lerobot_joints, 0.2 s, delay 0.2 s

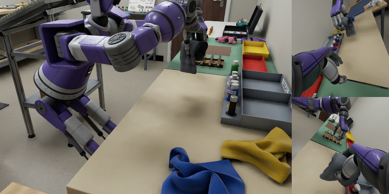R joints 129 29 -69 95 100 -71 -6, 520 31 187, 3 7 -100, 28 96 8, 31, tips 15 23 124, 21 69 125, 4 68 125, -13 64 122. L joints 101 64 -36 101 100 -90 -21, 505 278 153, 0 0 -100, -57 82 0, 42, tips 15 -18 124, 24 -75 125, 6 -76 125, -10 -40 66. Torso joints 303. Base. Camera 665 -950 455, -30 84 -45, 94 33 0
{"right_j1.pos": 128.6, "right_j2.pos": 29.2, "right_j3.pos": -69.1, "right_j4.pos": 94.9, "right_j5.pos": 99.8, "right_j6.pos": -71.2, "right_j7.pos": -6.2, "right_grip.pos": 32, "right_thumb_x.pos": 15.0, "right_thumb_y.pos": 22.7, "right_thumb_z.pos": 124.3, "right_index_x.pos": 20.8, "right_index_y.pos": 69.1, "right_index_z.pos": 125.2, "right_middle_x.pos": 3.9, "right_middle_y.pos": 68.5, "right_middle_z.pos": 124.9, "right_ring_x.pos": -12.6, "right_ring_y.pos": 63.9, "right_ring_z.pos": 121.8, "left_j1.pos": 100.8, "left_j2.pos": 64.4, "left_j3.pos": -35.9, "left_j4.pos": 100.5, "left_j5.pos": 99.7, "left_j6.pos": -89.6, "left_j7.pos": -20.9, "left_grip.pos": 44, "left_thumb_x.pos": 15.2, "left_thumb_y.pos": -18.3, "left_thumb_z.pos": 124.1, "left_index_x.pos": 23.5, "left_index_y.pos": -75.2, "left_index_z.pos": 125.1, "left_middle_x.pos": 6.5, "left_middle_y.pos": -75.7, "left_middle_z.pos": 125.1, "left_ring_x.pos": -9.8, "left_ring_y.pos": -40.2, "left_ring_z.pos": 66.0, "t1.pos": 302.5, "forward.pos": 0.0, "left.pos": 0.0, "turn_left.pos": 0.0}

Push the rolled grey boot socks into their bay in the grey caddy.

{"right_j1.pos": 131.6, "right_j2.pos": 30.7, "right_j3.pos": -69.8, "right_j4.pos": 98.3, "right_j5.pos": 93.0, "right_j6.pos": -69.3, "right_j7.pos": 9.0, "right_grip.pos": 31, "right_thumb_x.pos": 14.6, "right_thumb_y.pos": 23.9, "right_thumb_z.pos": 123.8, "right_index_x.pos": 20.8, "right_index_y.pos": 68.7, "right_index_z.pos": 125.2, "right_middle_x.pos": 3.9, "right_middle_y.pos": 69.1, "right_middle_z.pos": 124.9, "right_ring_x.pos": -12.5, "right_ring_y.pos": 64.1, "right_ring_z.pos": 121.4, "left_j1.pos": 100.9, "left_j2.pos": 64.3, "left_j3.pos": -35.9, "left_j4.pos": 100.5, "left_j5.pos": 99.7, "left_j6.pos": -89.7, "left_j7.pos": -20.9, "left_grip.pos": 44, "left_thumb_x.pos": 15.1, "left_thumb_y.pos": -17.6, "left_thumb_z.pos": 124.1, "left_index_x.pos": 23.5, "left_index_y.pos": -75.1, "left_index_z.pos": 125.1, "left_middle_x.pos": 6.5, "left_middle_y.pos": -75.6, "left_middle_z.pos": 125.1, "left_ring_x.pos": -9.9, "left_ring_y.pos": -40.5, "left_ring_z.pos": 65.6, "t1.pos": 302.1, "forward.pos": 0.0, "left.pos": 0.0, "turn_left.pos": 0.0}
